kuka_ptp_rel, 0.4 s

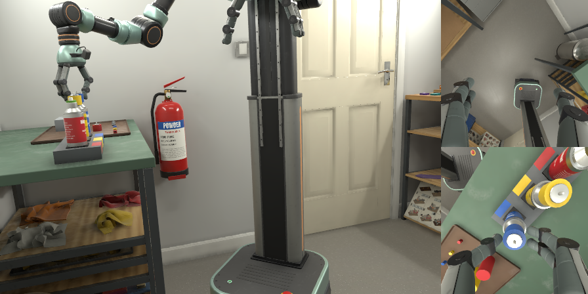R joints 20 25 79 24 -100 -3, 514 -412 1025, 0 0 -100, 100 -2 0, 40, tips 0 -29 145, 12 28 147, -12 28 147. L joints 39 -1 76 -1 -115 90, 596 233 1135, 0 0 -100, 0 -100 0, 126, tips 0 75 145, 12 -74 147, -12 -74 147. Torso joints 945. Base. Camera 1282 506 1058, -86 -48 -20, -47 88 -6

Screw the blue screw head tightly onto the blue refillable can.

R: PTP_REL {A1 0.23, A2 -0.14, A3 -0.38, A4 -0.12, A5 0.18, A6 -47.29}
R: GRIP(40.2)
